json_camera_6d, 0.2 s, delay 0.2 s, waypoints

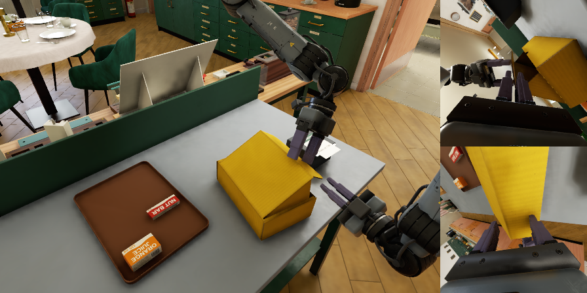R 214 26 717, -35 93 11, 71 19 68, 65. L 273 99 679, -49 -54 68, -70 71 6, 12. Base. Camera 628, 0 -78 -63
{"right": {"position": [0.214, 0.026, 0.717], "rotation": [-0.608, -0.318, 0.728, 0.712, 0.189, 0.677], "gripper": 0.065}, "left": {"position": [0.273, 0.099, 0.679], "rotation": [0.517, 0.449, 0.729, -0.701, 0.711, 0.059], "gripper": 0.012}, "base": [0.000, 0.000, 0.000]}

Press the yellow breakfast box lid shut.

{"right": {"position": [0.213, 0.027, 0.717], "rotation": [-0.611, -0.315, 0.726, 0.709, 0.190, 0.679], "gripper": 0.065}, "left": {"position": [0.261, 0.113, 0.658], "rotation": [0.509, 0.532, 0.677, -0.722, 0.692, -0.002], "gripper": 0.012}, "base": [0.000, 0.000, 0.000]}
